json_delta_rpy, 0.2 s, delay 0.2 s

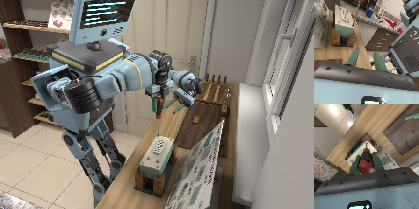R 468 -171 294, 0 1 -100, 53 85 0, 33. L 476 23 182, -47 -81 -35, -88 40 25, 42. Base. Camera 714 -910 760, -28 82 -50, 94 33 2

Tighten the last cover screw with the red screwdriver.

{"right": {"position": {"x": 1.1, "y": 0.7, "z": -0.1}, "rotation": {"roll": -0.1, "pitch": 0.3, "yaw": -25.2}, "grip": 0.00}}
